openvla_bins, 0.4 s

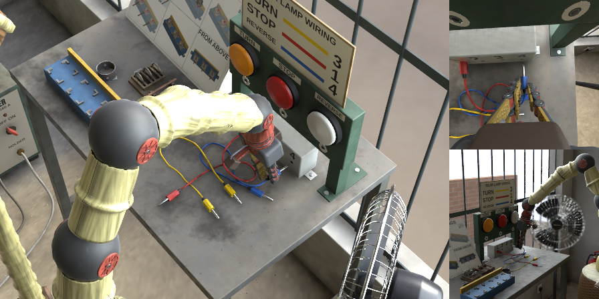R 107 58 1762, 18 47 86, 63 62 -47, 15. Camera 2345, 0 -61 -80

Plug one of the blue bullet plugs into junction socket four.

130 126 128 129 127 126 0
